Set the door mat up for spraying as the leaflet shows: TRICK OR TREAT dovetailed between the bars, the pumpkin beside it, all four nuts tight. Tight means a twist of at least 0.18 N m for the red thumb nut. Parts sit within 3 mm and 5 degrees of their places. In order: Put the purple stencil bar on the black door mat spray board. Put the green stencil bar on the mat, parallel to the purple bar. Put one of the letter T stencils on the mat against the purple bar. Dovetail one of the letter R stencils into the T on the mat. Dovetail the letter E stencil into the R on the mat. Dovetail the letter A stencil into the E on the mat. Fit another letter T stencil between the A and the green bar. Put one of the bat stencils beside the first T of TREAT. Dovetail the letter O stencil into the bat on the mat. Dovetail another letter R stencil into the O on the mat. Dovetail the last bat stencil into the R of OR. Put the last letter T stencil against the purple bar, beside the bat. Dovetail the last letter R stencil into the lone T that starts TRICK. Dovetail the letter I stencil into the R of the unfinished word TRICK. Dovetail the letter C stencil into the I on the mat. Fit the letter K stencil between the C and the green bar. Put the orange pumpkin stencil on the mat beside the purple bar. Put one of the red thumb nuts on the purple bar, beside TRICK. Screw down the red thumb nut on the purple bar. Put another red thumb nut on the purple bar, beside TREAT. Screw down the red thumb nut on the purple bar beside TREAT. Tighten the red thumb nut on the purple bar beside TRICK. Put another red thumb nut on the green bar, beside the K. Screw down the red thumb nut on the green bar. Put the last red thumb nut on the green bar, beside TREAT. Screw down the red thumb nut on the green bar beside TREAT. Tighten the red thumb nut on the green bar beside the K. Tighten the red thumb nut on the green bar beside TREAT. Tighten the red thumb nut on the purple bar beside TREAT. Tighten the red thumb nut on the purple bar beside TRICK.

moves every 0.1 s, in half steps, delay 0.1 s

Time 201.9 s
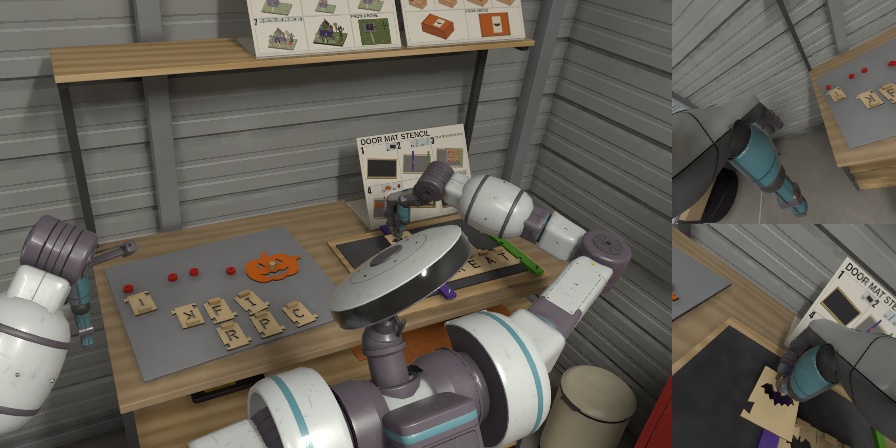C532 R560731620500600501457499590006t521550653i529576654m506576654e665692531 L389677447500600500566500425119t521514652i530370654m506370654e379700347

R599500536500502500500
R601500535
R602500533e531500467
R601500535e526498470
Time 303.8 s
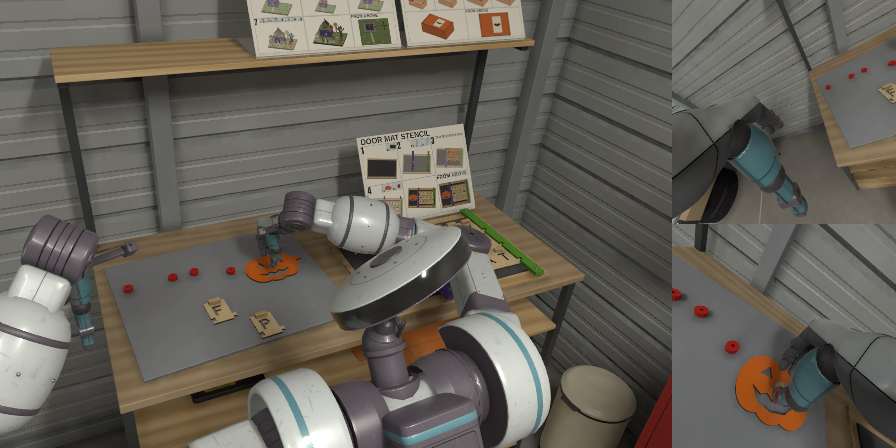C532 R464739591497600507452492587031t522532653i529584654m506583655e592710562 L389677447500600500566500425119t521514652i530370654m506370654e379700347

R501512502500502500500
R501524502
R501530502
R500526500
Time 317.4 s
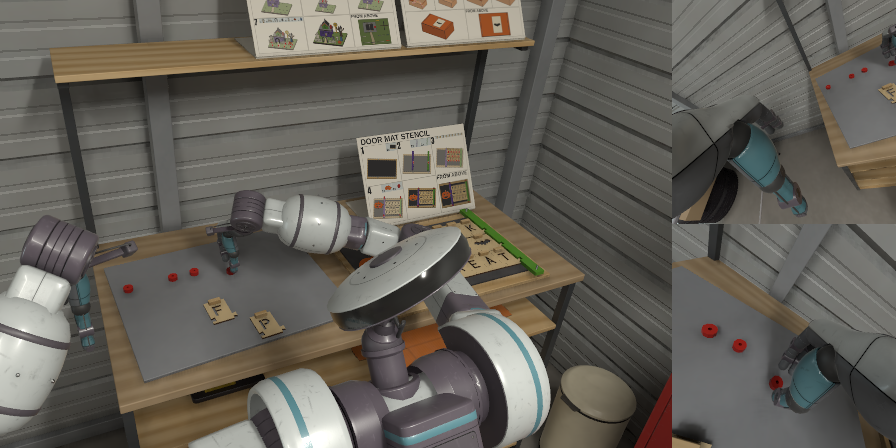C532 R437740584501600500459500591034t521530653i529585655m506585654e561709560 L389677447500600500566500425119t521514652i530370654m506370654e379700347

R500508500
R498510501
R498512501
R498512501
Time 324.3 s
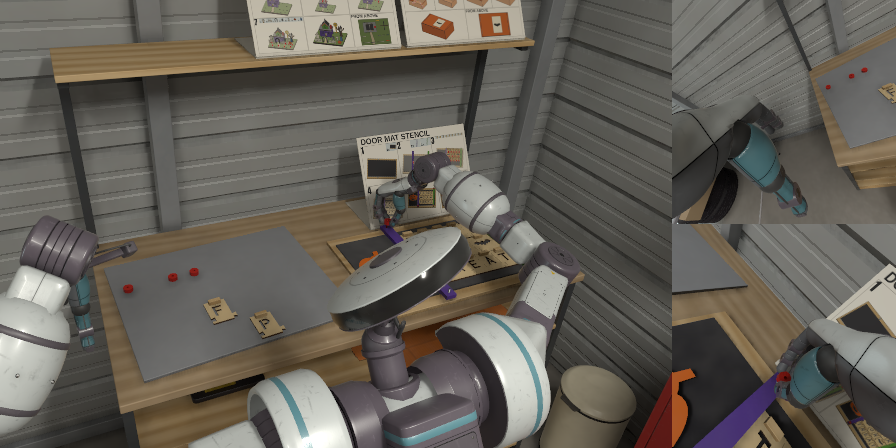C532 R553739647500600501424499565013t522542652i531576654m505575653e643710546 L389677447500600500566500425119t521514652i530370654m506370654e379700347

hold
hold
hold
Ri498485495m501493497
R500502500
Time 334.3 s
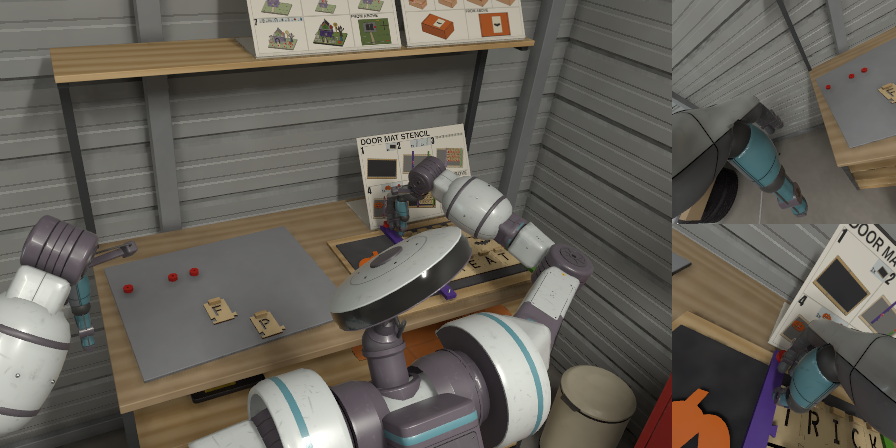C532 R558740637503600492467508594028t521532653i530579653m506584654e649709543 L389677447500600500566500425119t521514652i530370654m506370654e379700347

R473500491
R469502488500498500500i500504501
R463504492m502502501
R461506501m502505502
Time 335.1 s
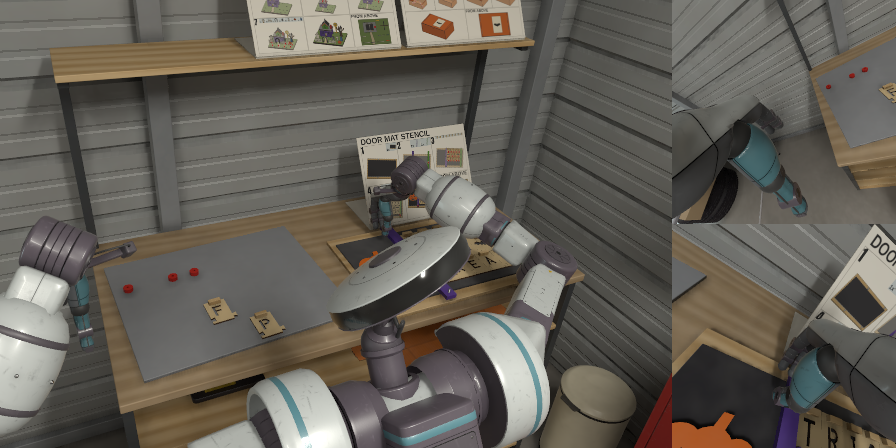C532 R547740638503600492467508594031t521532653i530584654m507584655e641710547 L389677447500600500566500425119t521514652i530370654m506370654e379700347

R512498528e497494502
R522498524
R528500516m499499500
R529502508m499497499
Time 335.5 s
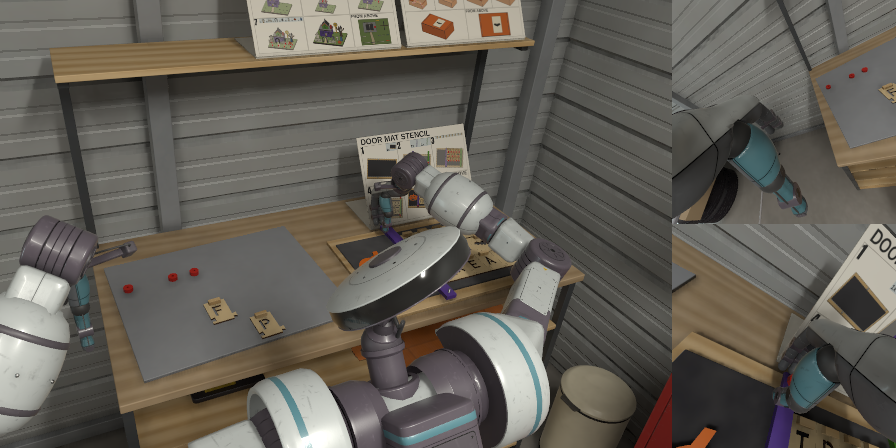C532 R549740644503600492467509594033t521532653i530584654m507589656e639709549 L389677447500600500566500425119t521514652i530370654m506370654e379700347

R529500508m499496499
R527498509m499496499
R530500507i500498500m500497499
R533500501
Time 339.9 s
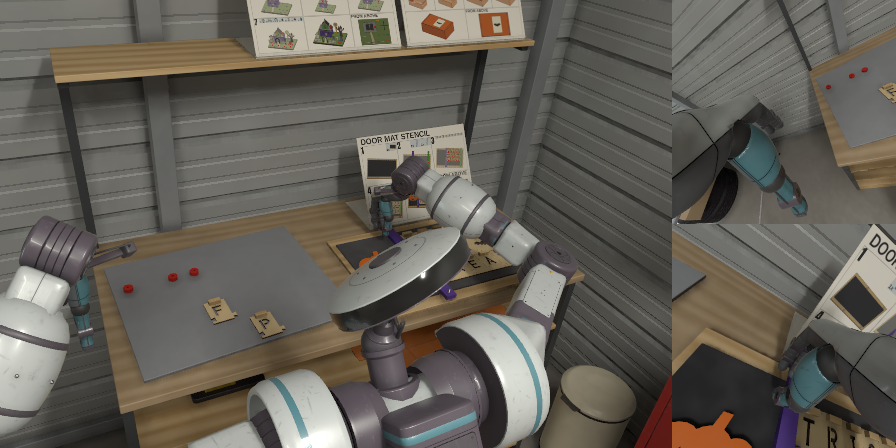C532 R547740638503600493467508594029t521532653i530583654m506581653e641710547 L389677446500600500566500425119t521514652i530370654m506370654e379700347

R513500529
R523500526m499503501e503494498
R525498522m499500501e504490500
R521496520m499498500
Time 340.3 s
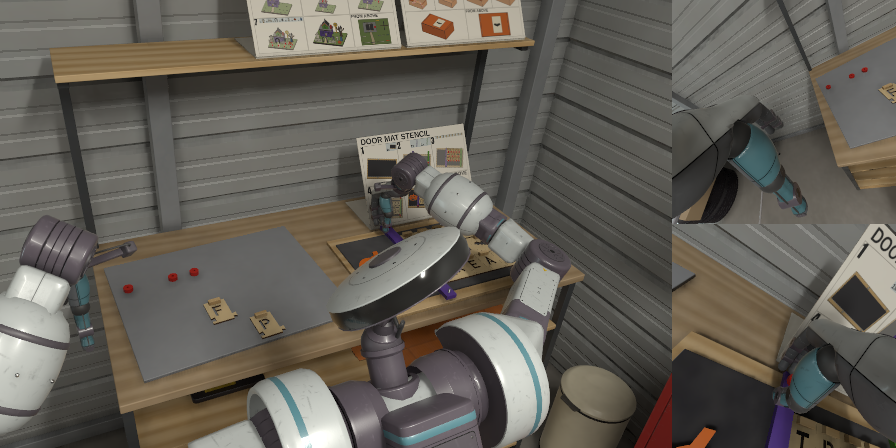C532 R549740644503600492467509594033t521532653i530584654m507589655e639710549 L389677447500600500566500425119t521514652i530370654m506370654e379700347

R512500512m500497499
Rm500496499
hold
hold
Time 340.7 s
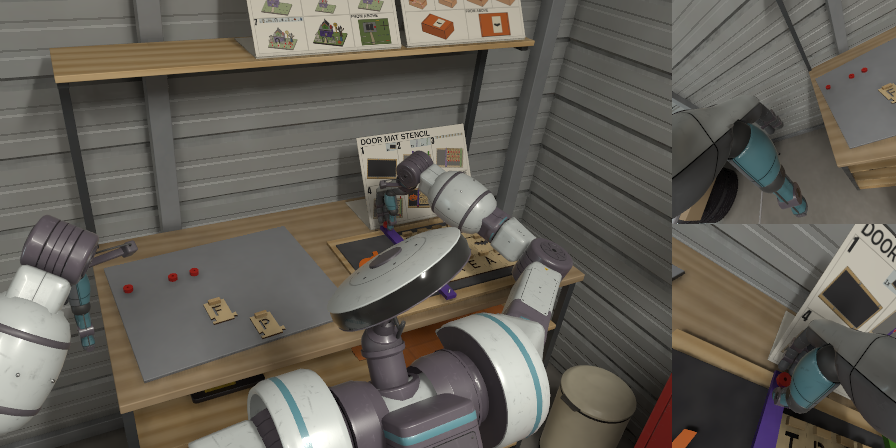C532 R552740647503600492467509594032t521532653i530584654m506586655e639709549 L389677447500600500566500425119t521514652i530370654m506370654e379700347

R513500499
R527500498
R534500498
R536502497
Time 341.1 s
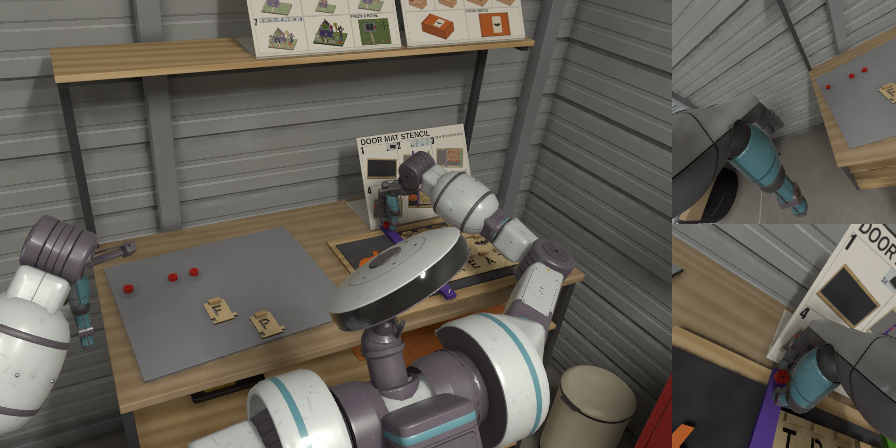C532 R554740646503600492467508594032t521532653i530585655m506584655e641709548 L389677447500600500566500425119t521514652i530370654m506370654e379700347

R530502488i500495500
R524500478i500493499
R513500468i500492499
R500500462i500491498
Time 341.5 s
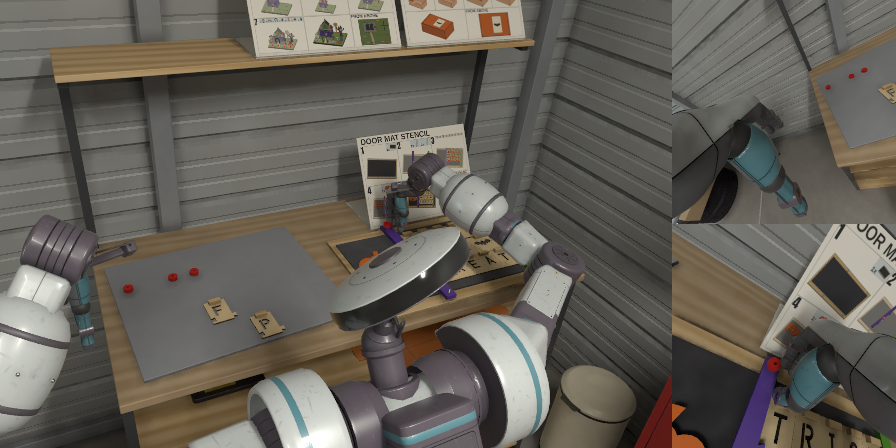C532 R561740645503600493467508594033t521532653i530589656m506584655e646709545 L389677447500600500566500425119t521514652i530370654m506370654e379700347

R486498466i500493499
R474500473
R472502484i500501500
R473502491i500503501
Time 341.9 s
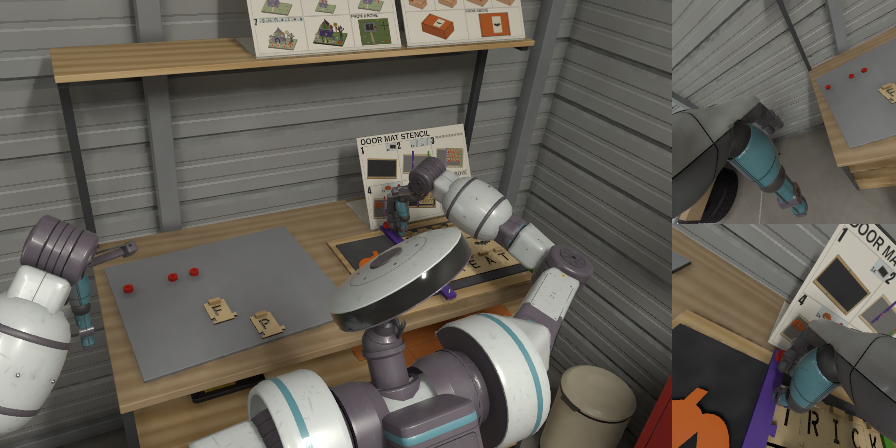C532 R558740637503600493467508594029t521532653i530579654m506584655e649710543 L389677447500600500566500425119t521514652i530370654m506370654e379700347

R474500492i500504501e490496506
R469502488
R464504491
R462506500m501504501
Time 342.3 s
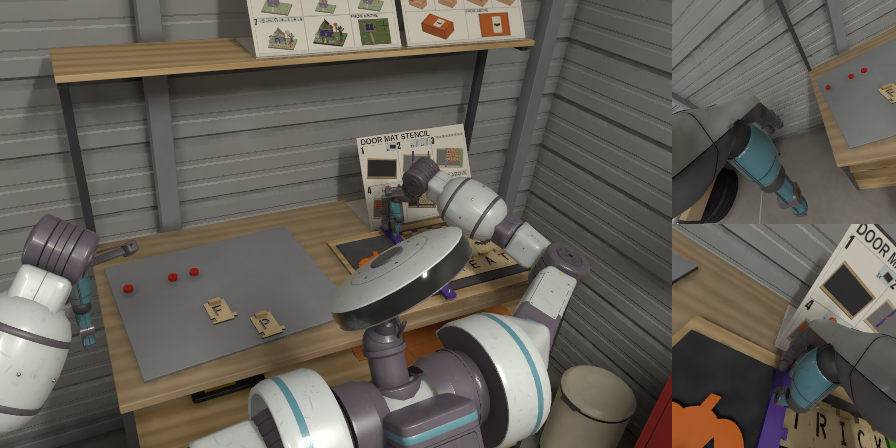C532 R555740636503600493468508594029t521532653i530583655m505580654e647709544 L390677447500600500566500425119t521514652i530370654m506370654e379700347

R466506514m501506502
R473506526m501507502
R488506533m500508502
R499504533m500508502
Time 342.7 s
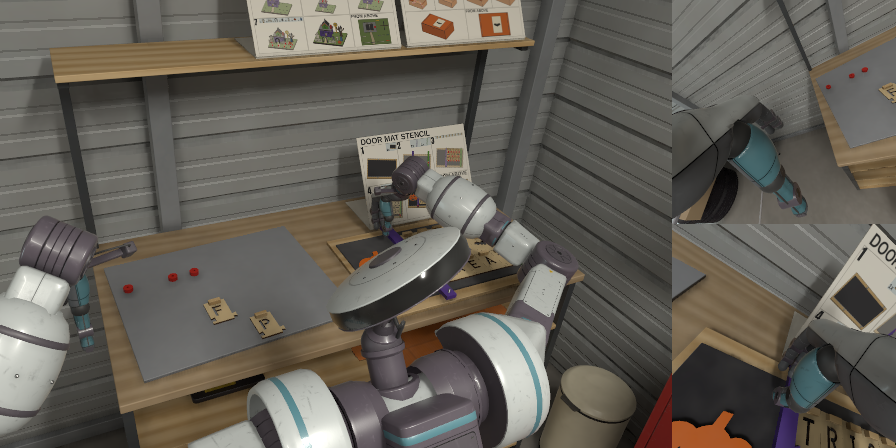C532 R547740638503600493467508594029t521532653i530583655m507580653e641710547 L389677447500600500566500425119t521514652i530370654m506370654e379700347

R513502529
R523500523m499504501
R529500517
R531500512m499499500
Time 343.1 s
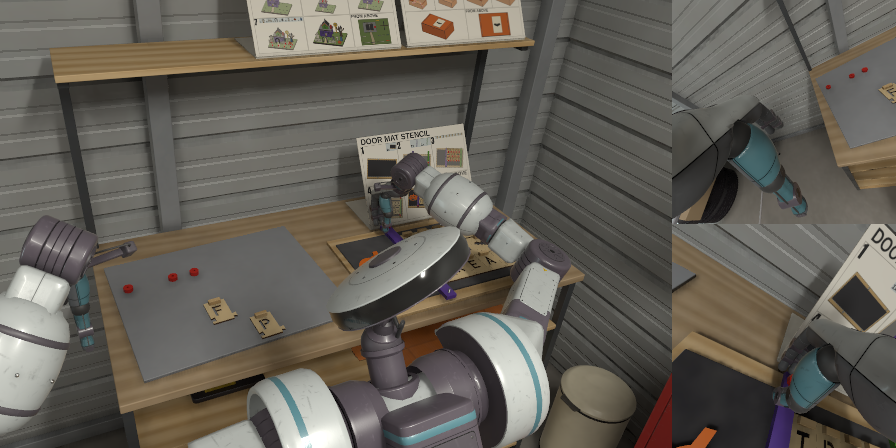C532 R549740644503600492467509594033t521532653i530583655m507589655e639710549 L389677447500600500566500425119t521514652i530370654m506370654e379700347

R529500508m499497500e515492493
R527500509m500496499
R530500507i500498499m500496499
R535500500
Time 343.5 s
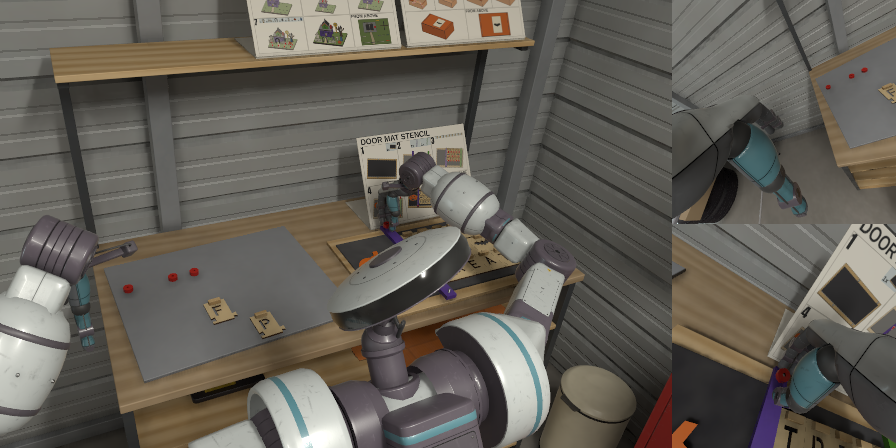C532 R555740646503600492467508594034t521532653i530587656m506586655e642709547 L389677447500600500566500425119t521514652i530370654m506370654e379700347

R533500489i500494498
R527500479
R513500468i500491498
R500498462i500491499
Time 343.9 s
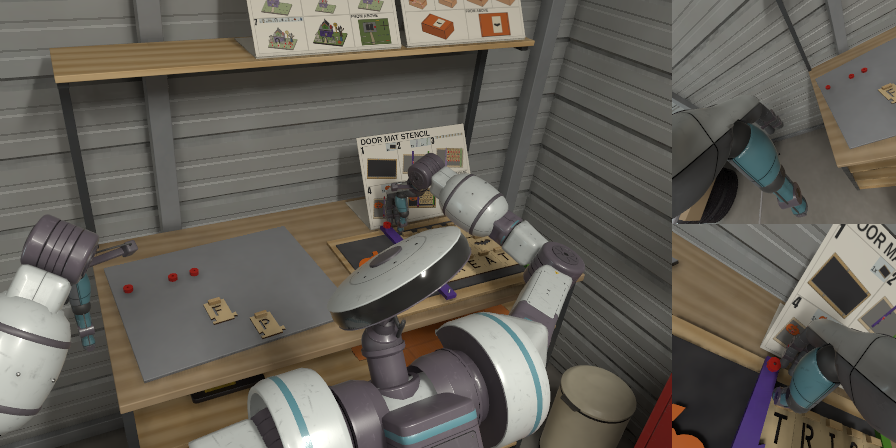C532 R561740645503600492467508594033t521532653i530588655m506584655e646709544 L389677447500600500566500425119t521514652i530370654m506370654e379700347

R486498466i500493499
R476500472
R474502485i500501500
R474502492i500504501
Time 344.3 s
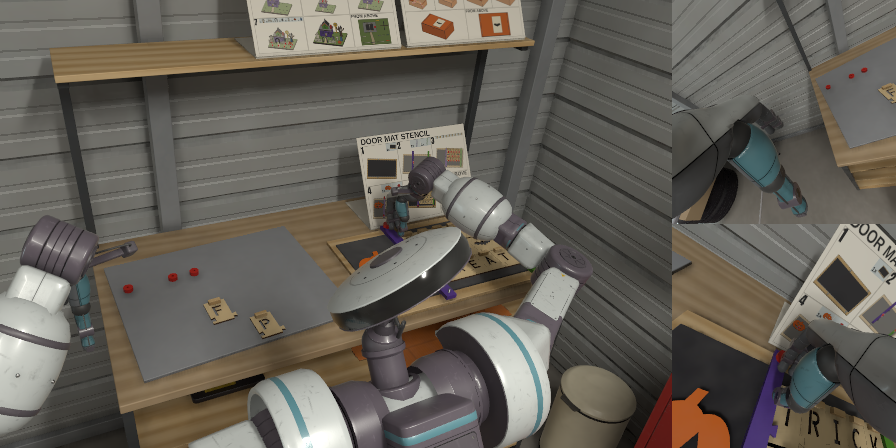C532 R559740638503600493467508594029t521532653i530579653m506584655e649709543 L389677447500600500566500425119t521514652i530370654m506370654e379700347

R474500492
R471502487e490498506
R464504491m501502501e486498508
R463504501
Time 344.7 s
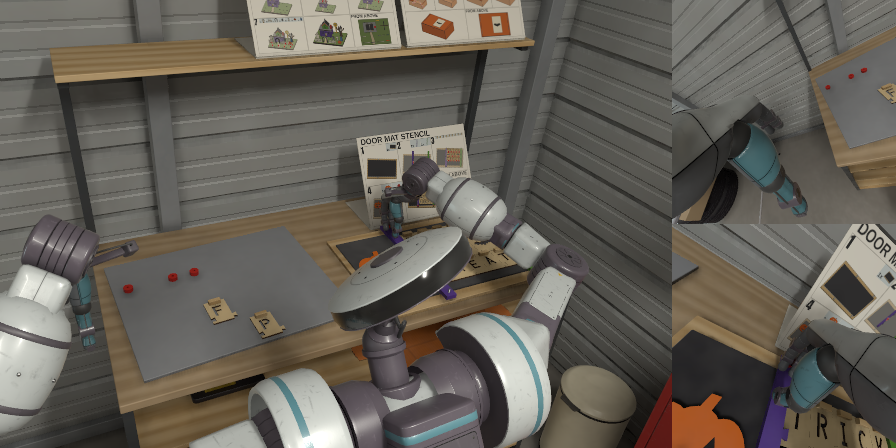C532 R555740636503600493468508594029t521532653i530583654m505580653e647710544 L390677447500600500566500425119t521514652i530370654m506370654e379700347

R467506515m501506502
R475508525
R488506531m500507502
R502504534m500508502
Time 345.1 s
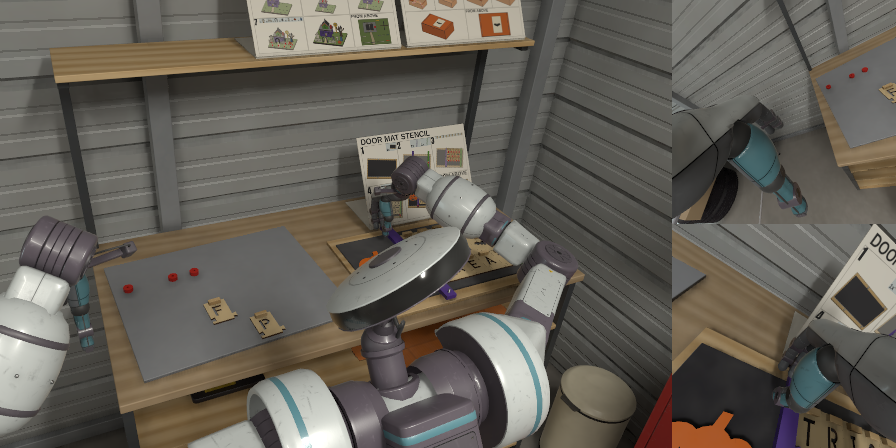C532 R547740638503600492467508594029t521532653i530583654m507580653e641710547 L389677447500600500566500425119t521514652i530370654m506370654e379700347

R513500529m500504501
R523498526
R529498524
R524496520m499499500
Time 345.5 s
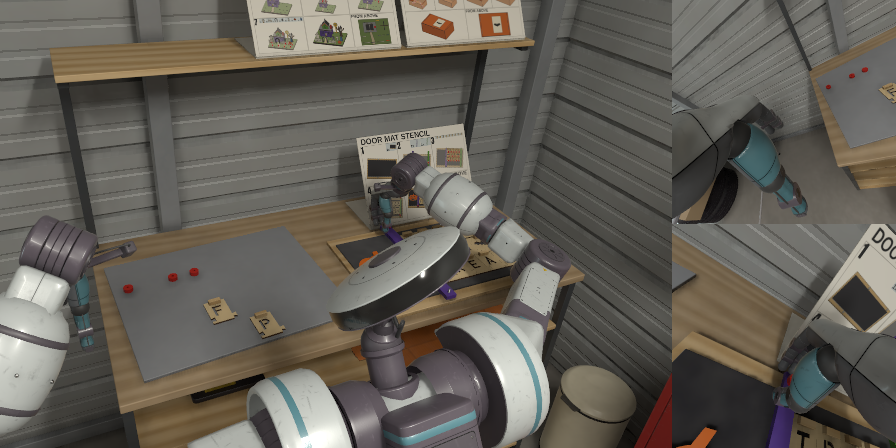C532 R549740644503600492467509594033t521532653i530583654m507588656e639710549 L389677447500600500566500425119t521514652i530370654m506370654e379700347

R512498512m499497499
R502498503502500499500m499496499
hold
hold
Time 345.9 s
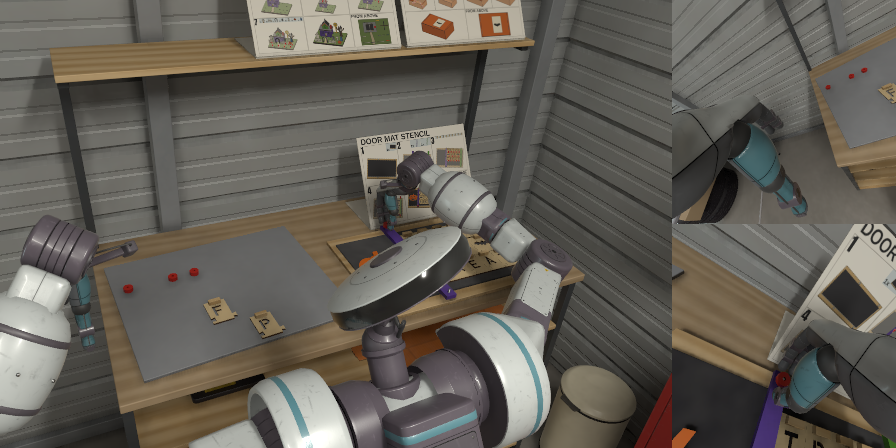C532 R552740647503600492467508594031t521532653i530583654m506586655e639710549 L389677447500600500566500425119t521514652i530370654m506370654e379700347

hold
hold
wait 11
R500496500t500498500i500502500m500501500
R500490500
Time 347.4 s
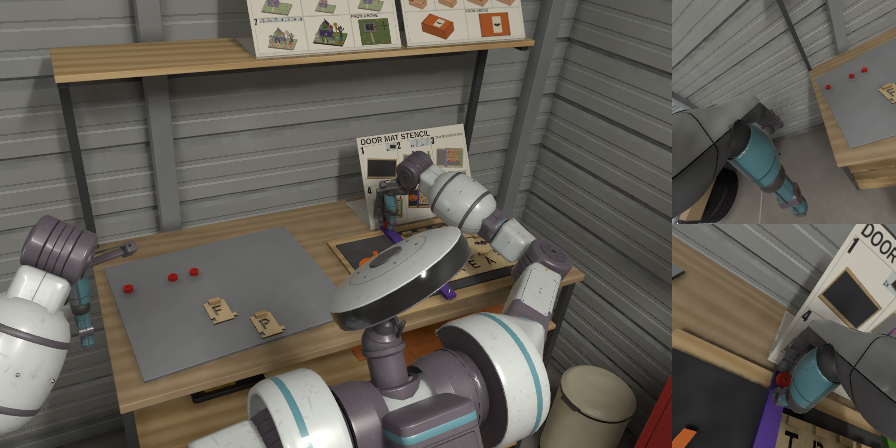C532 R552740647504600493467508594031t521532653i530583654m505584655e639710549 L389677447500600500566500425119t521514652i530370654m506370654e379700347

R497480499
R491472494e496482505
R469472479
R444478462
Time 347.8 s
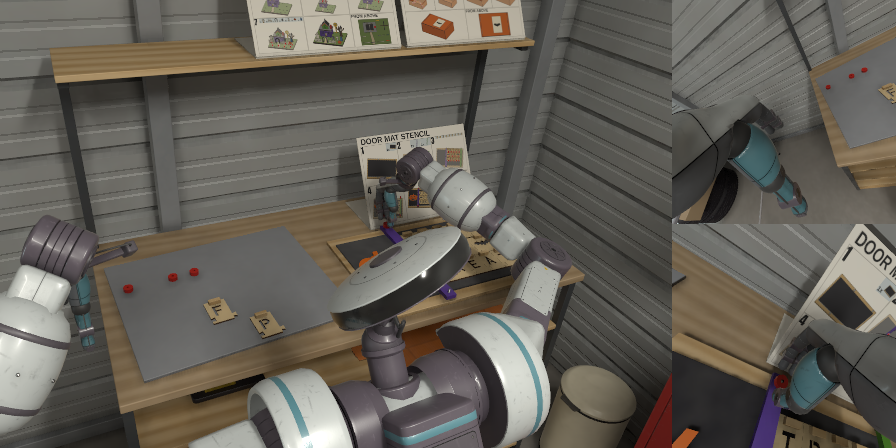C532 R551736646503600493467508594034t521531653i530585654m505585655e639708549 L389677447500600500566500425119t521514652i530370654m506370654e379700347

R422488449500498500500
R414496444503498501500
R413502443e469502514
R413502443500498500500e463502516
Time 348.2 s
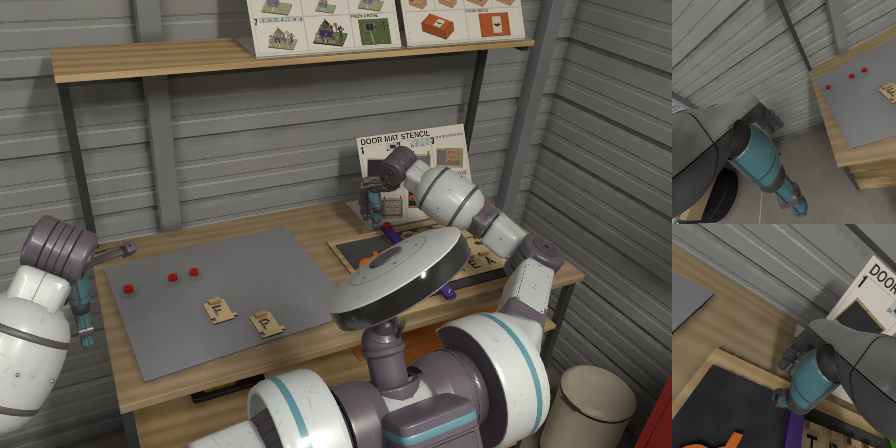C532 R536733636503600494466507594034t521531653i530585654m505585655e634708551 L389677447500600500566500425119t521514652i530370654m506370654e379700347

R412500444500498500500e455504518
R409500443501498502500e457500517
R410500445
R409500448500498500500
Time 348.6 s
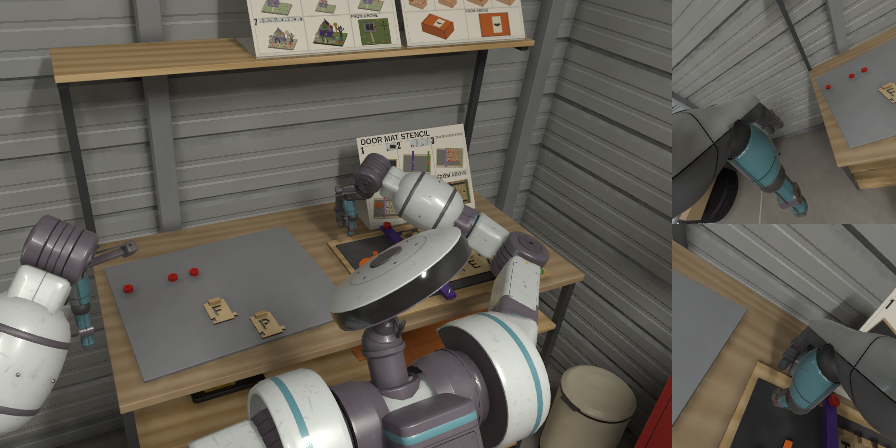C532 R517733624503600495465506594034t521531653i530585654m505585655e625708555 L389677447500600500566500425119t521514652i530370654m506370654e379700347

R408502449500498500500
R407500451501498502500
R406500454501498502500e431498517
R406500457503498501500e425496515
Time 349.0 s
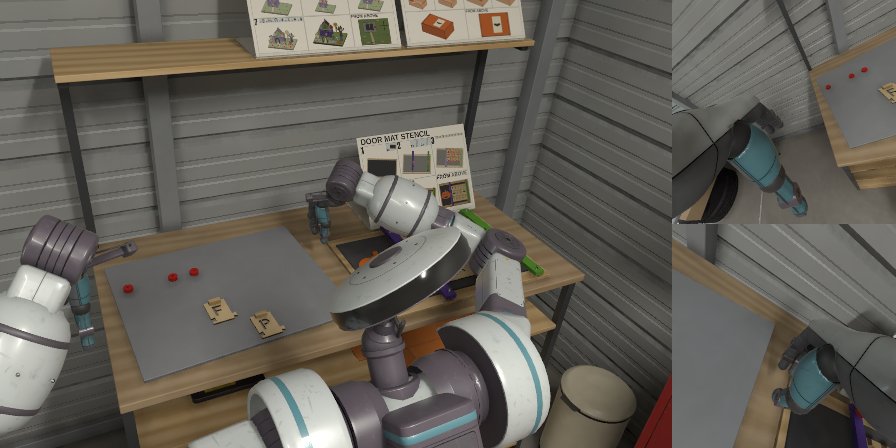C532 R497733613502600495464505593034t521531653i530585654m505585655e611710559 L389677447500600500566500425119t521514652i530370654m506370654e379700347

R404498458503498501500e421496513
R402500459e417498511
R402500462501498502500e414494508
R403500463501496502500
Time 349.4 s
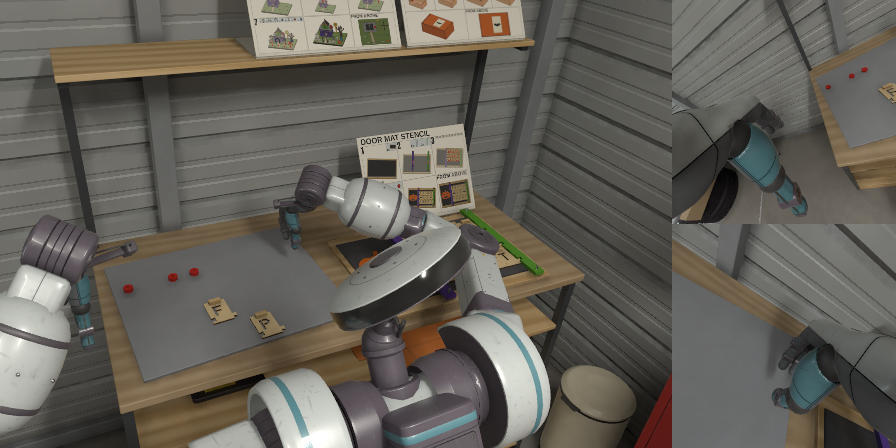C532 R476733604502600497463504593034t521531653i530585654m505585655e594709562 L389677447500600500566500425119t521514652i530370654m506370654e379700347

R403498463
R403500463503498501500
R401500464e410492494
R401500464503498501500e412488490
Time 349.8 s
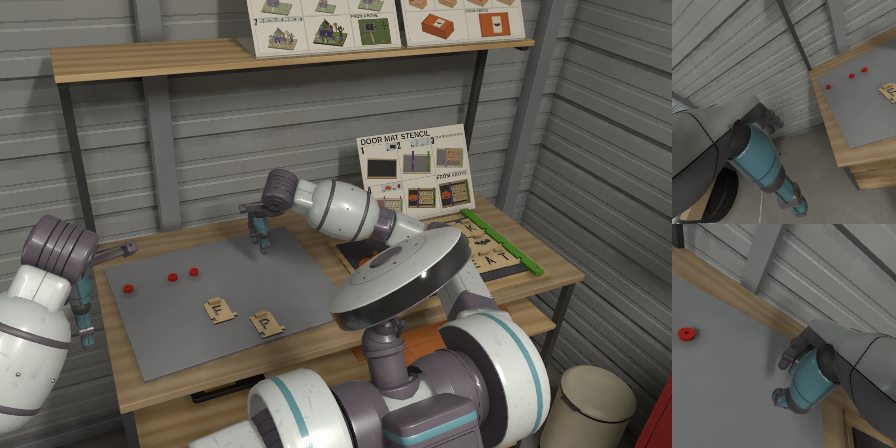C532 R454733596502600497461503592034t521531653i530585654m505585655e575709562 L389677447500600500566500425119t521514652i530370654m506370654e379700347

R401500464e412490486
R402500462504498502500e414492482
R402500462e409490478
R404502465
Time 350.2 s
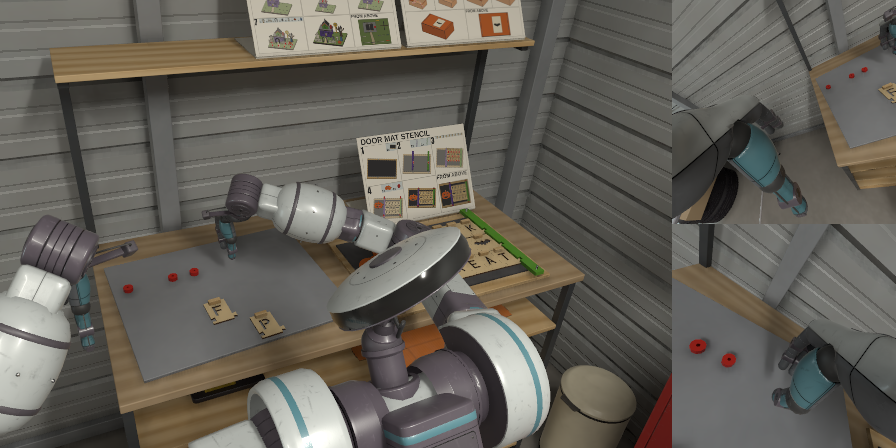C532 R433733588502600499460502592034t521530653i530585654m505585655e555706559 L389677447500600500566500425119t521514652i530370654m506370654e379700347

R413514469501498502500
R431526474
R460534485
R485534495
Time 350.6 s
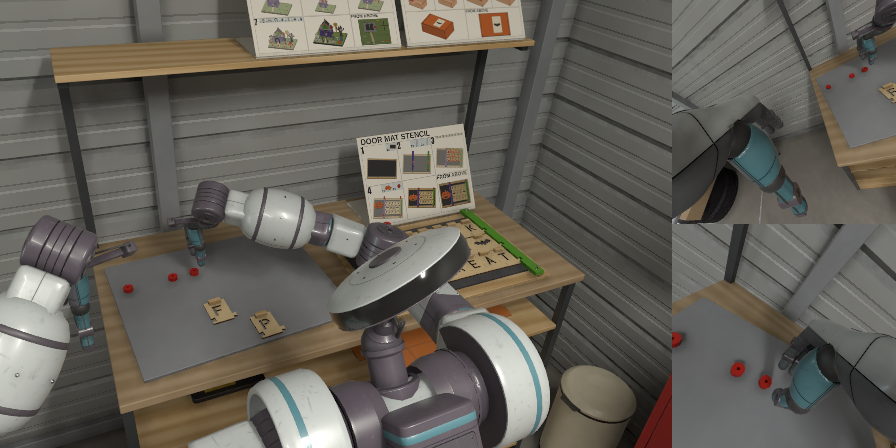C532 R414736582501600499459501591034t521530653i530585654m505585655e537706554 L389677447500600500566500425119t521514652i530370654m506370654e379700347

R498520501
R501506502
hold
hold
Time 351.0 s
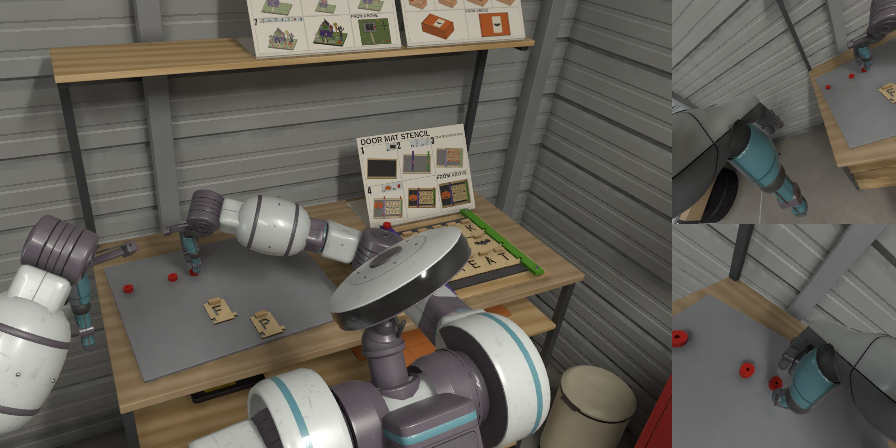C532 R412740581501600500459501591034t521530653i530585654m505585655e536709553 L389677447500600500566500425119t521514652i530370654m506370654e379700347

hold
hold
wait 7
R500502500
R500508500
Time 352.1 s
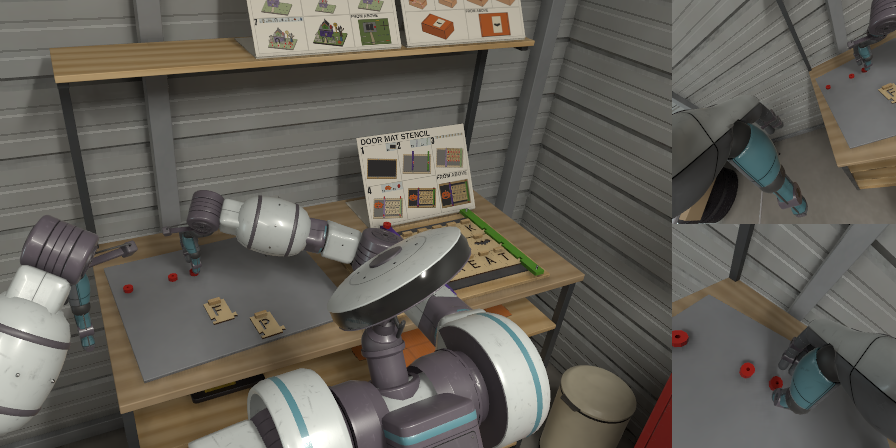C532 R412740581501600500459501591034t521530653i530585654m505585655e536709553 L389677447500600500566500425119t521514652i530370654m506370654e379700347

R500512500e505500501
R500512500
R500510500503500501500
R500512500
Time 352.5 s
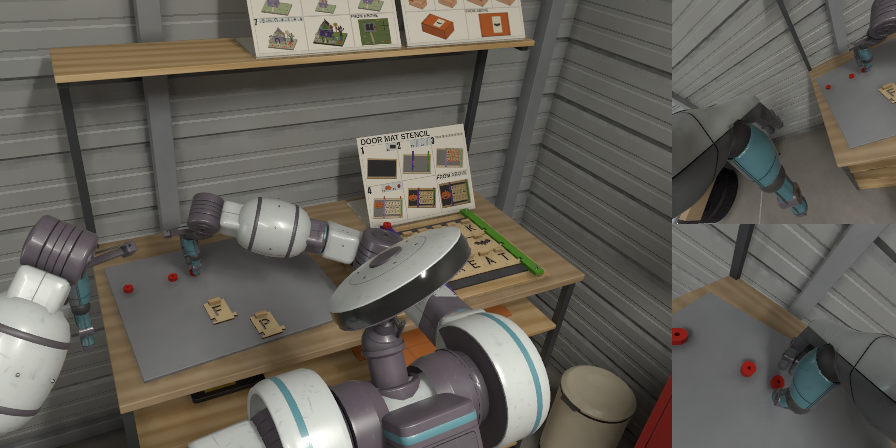C532 R412742581501600500459501591034t521530653i530585654m505585655e536709553 L389677447500600500566500425119t521514652i530370654m506370654e379700347

R500512500
R500512500
R500512500
R500512500
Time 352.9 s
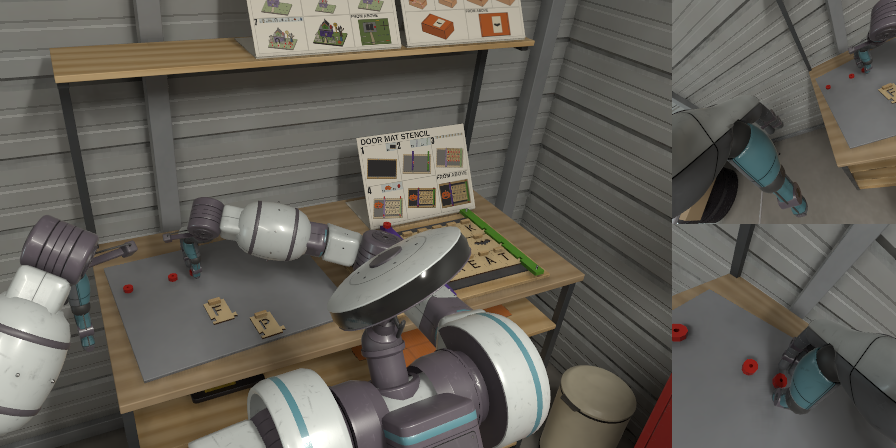C532 R412745581500600501459499591034t521530653i530585654m505585655e537711553 L389677447500600500566500425119t521514652i530370654m506370654e379700347

R500510500
R500510500
R500508500
R500500500
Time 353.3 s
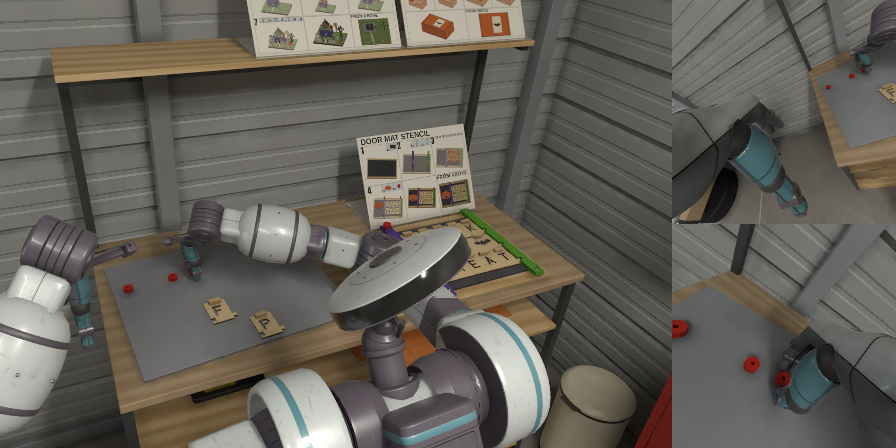C532 R412747581500600501459499591034t521530653i530585654m505585655e537712553 L389677447500600500566500425119t521514652i530370654m506370654e379700347

hold
hold
hold
hold
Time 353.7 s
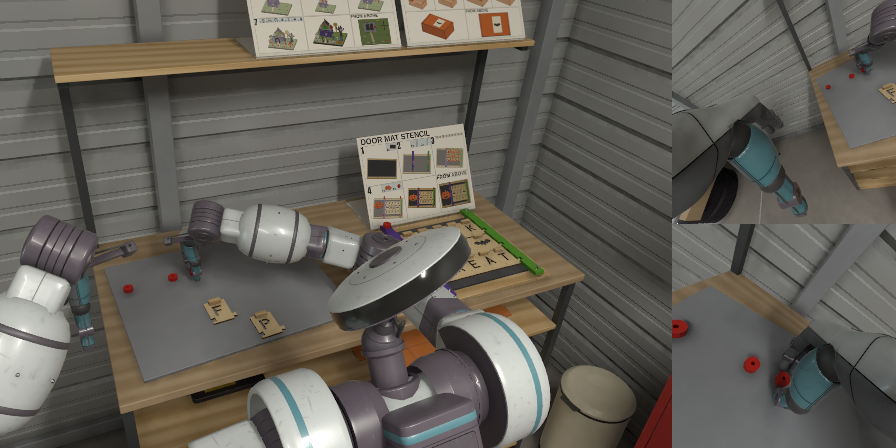C532 R412747581500600501459499591034t521531653i530585654m505585655e537712553 L389677447500600500566500425119t521514652i530370654m506370654e379700347

Rt500500501
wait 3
Rt501500500
hold
Rt500505500i500498500m500496500
Rt500508500i500494500m500493500
Ri500491500m500490500
Rt500506499i500490500m500494499
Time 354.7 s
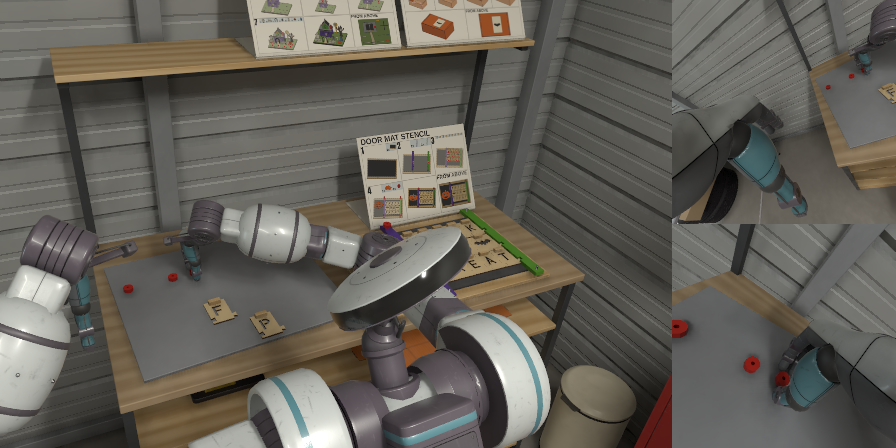C532 R412747581500600501459500591028t521534654i530583654m505582655e537712553 L389677447500600500566500425119t521514652i530370654m506370654e379700347

Rt500506499i500495500m500495499
Rt501510498i500497499m501498499
Rt502518495i500492497m501496499
Rt503525491i499486494m501494497
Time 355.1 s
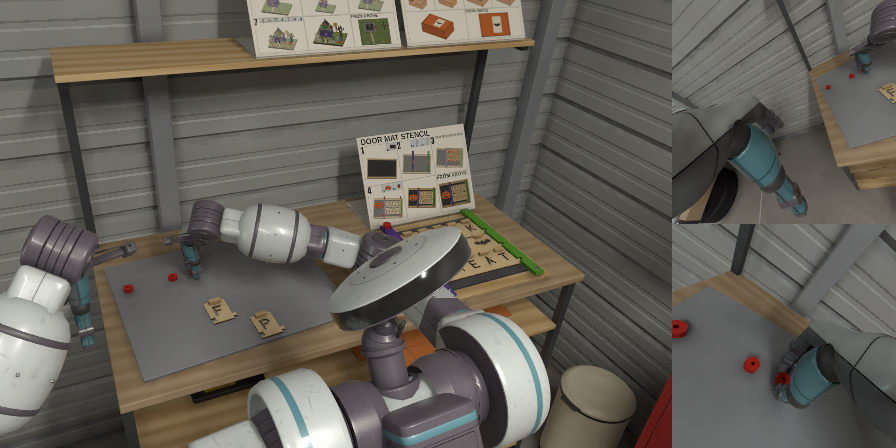C532 R412747581500600501459500591017t521538654i530577655m506575654e537712553 L389677447500600500566500425119t521514652i530370654m506370654e379700347

R498494501t502518494i499488496m500496498
R500478500t502513496i499490497
R504456500t503513496i500489496
R513436499t503514495
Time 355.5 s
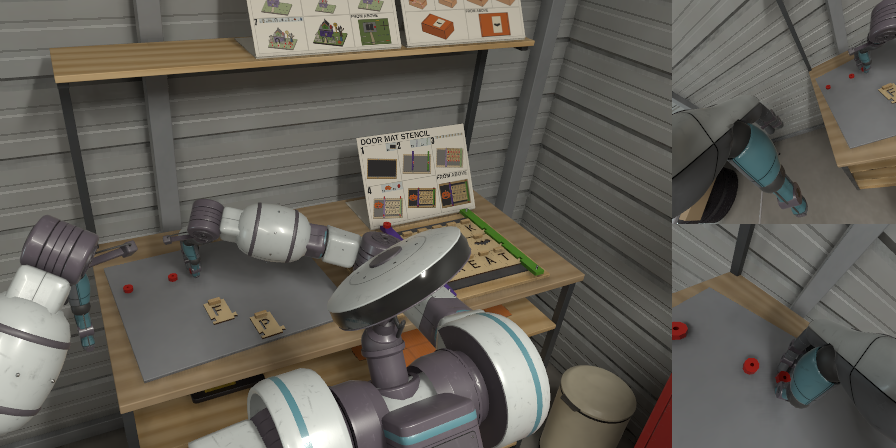C532 R412745581500600501459499591015t521541653i530578655m506575654e537711553 L389677447500600500566500425119t521514652i530370654m506370654e379700347

R534434498500496500500e527470514
R565452495499490498500t503515496i499489497e562482525
R591476496499488498500t503516495i499488496m500495498e591498531
R605494495498486501500t503519494i499486496e608512530
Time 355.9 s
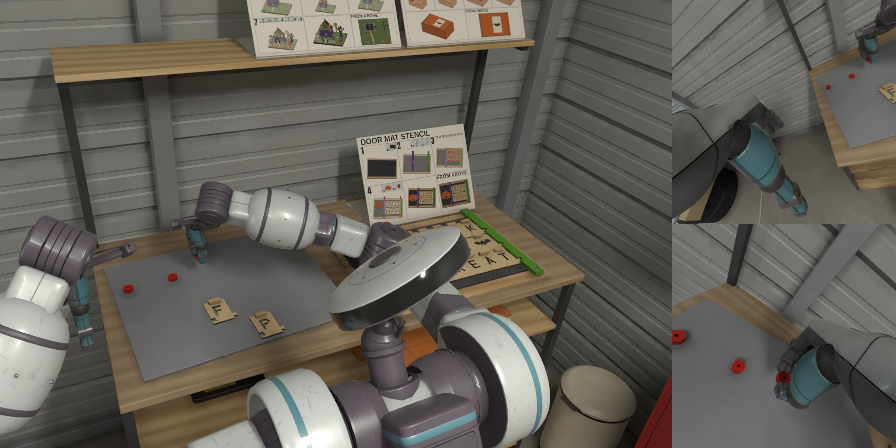C532 R419732580500600501456499590015t521541652i530578654m506574653e543706556 L389677447500600500566500425119t521514652i530370654m506370654e379700347

R609498494498486501500t504521493i499485495m501494498e614516526
R611502493497486499500t504523492i499484494e613514520
R611502493498486497500i499483494m501493497
R612502492499486498500
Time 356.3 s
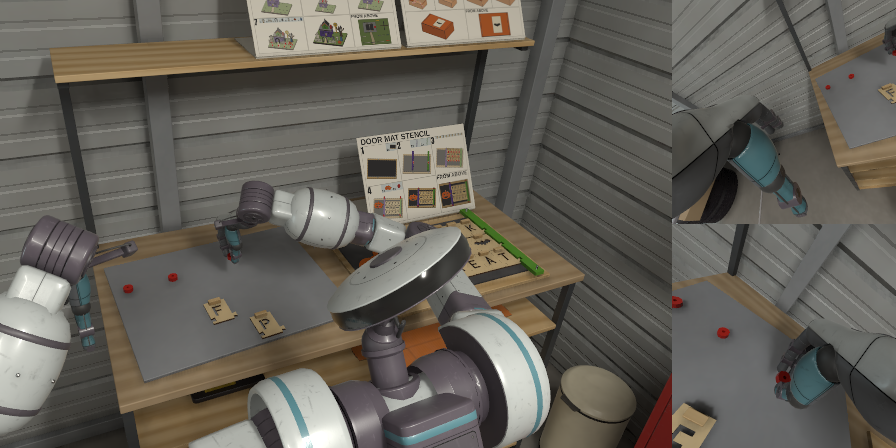C532 R442731579499600502447498585014t521541652i530578654m506574654e568709562 L389677447500600500566500425119t521514652i530370654m506370654e379700347

R612502492497486499500
R612502492496486498500e619506495
R611502493496486498500
R610500492499486498500
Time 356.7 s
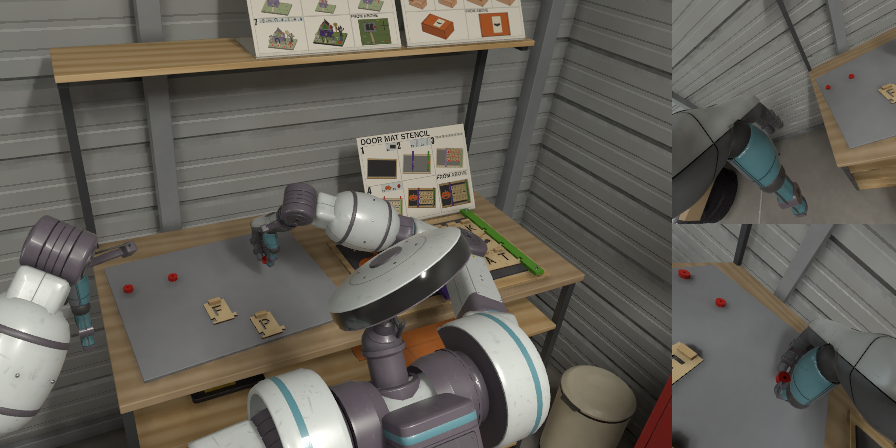C532 R466731577500600501439499579014t521541652i530577654m506574653e593712562 L389677447500600500566500425119t521514652i530370654m506370654e379700347

R610502492499486498500
R611502493497486499500e618498470
R613502494497486499500e622494463
R612502492497486499500e620494455
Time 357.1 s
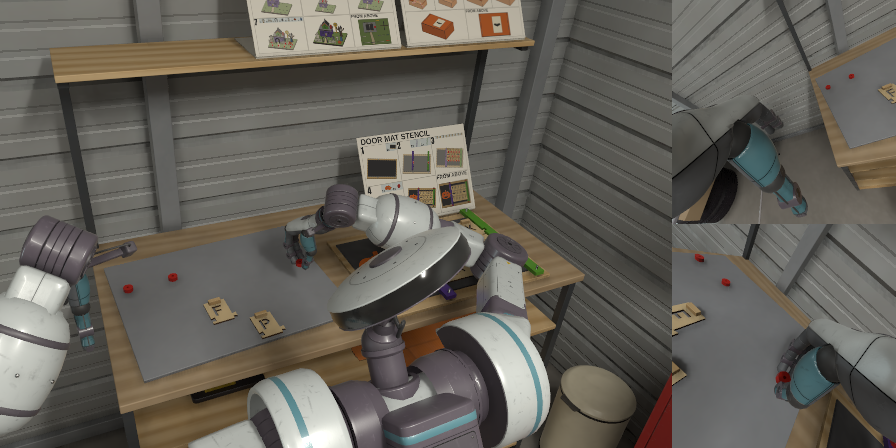C532 R490731575500600502431499572014t521541652i530577654m506574653e618712557 L389677447500600500566500425119t521514652i530370654m506370654e379700347

R610502492497486499500e614492449
R610500492497486499500e614488442
R612504492499486498500e610486435
R611500493499486498500e609480429
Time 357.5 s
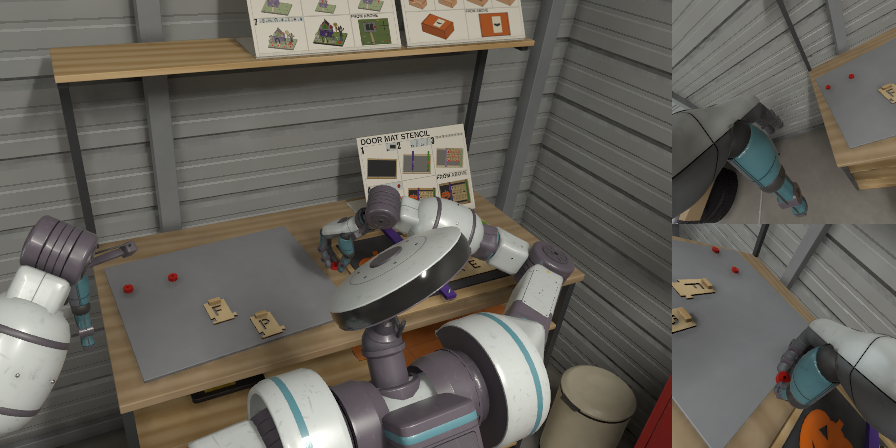C532 R513731573500600501424499564014t521541652i530577654m506574653e643711546 L389677447500600500566500425119t521514652i530370654m506370654e379700347

R612502492497484499500
R612500492497486499500
R612502492497486499500
R611502493497486499500
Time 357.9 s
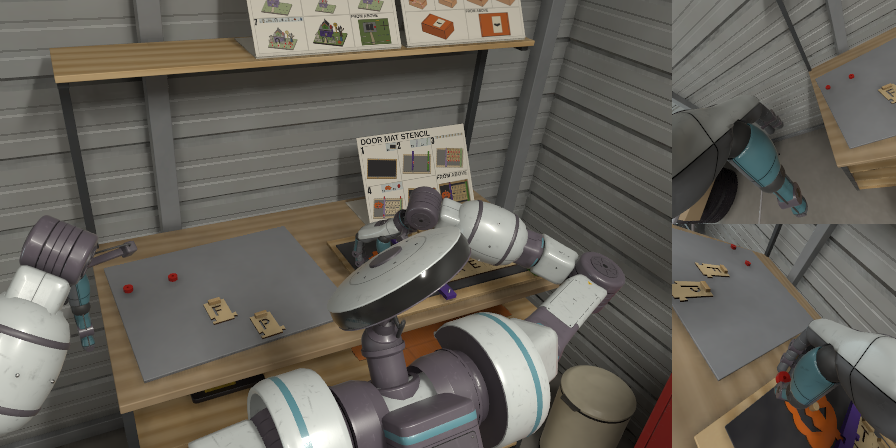C532 R537731572500600502417499556014t521541652i530577654m506574653e667706529 L389677447500600500566500425119t521514652i530370654m506370654e379700347

R611502493497486499500
R611500493498486501500t505523492
R611500493498486501500
R611500493499486498500
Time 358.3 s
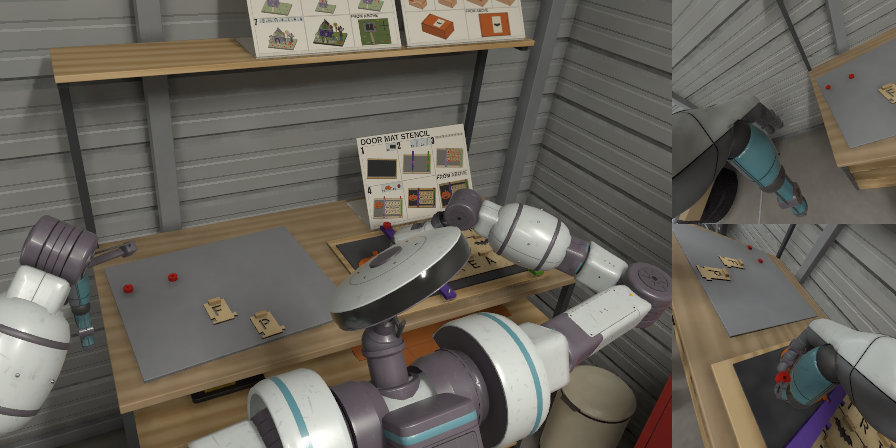C532 R561731570500600501412499547014t521541652i530577654m506574653e684697508 L389677447500600500566500425119t521514652i530370654m506370654e379700347

R606502494499486498500e544460410
R599508493497488499500e532470422
R578514497498490501500e524480439
R544524499
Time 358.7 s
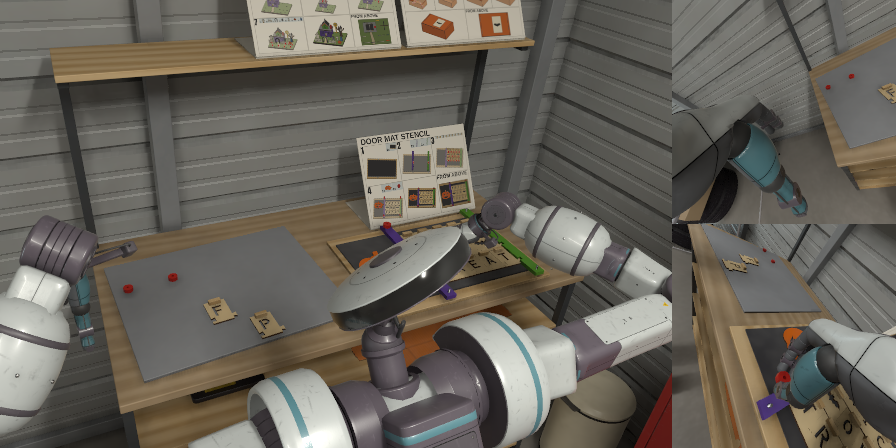C532 R584732568499600501407499537014t522541653i530577654m506573653e694688488 L389677447500600500566500425119t521514652i530370654m506370654e379700347

R516526500
R504516500
R500504500499500498500
hold
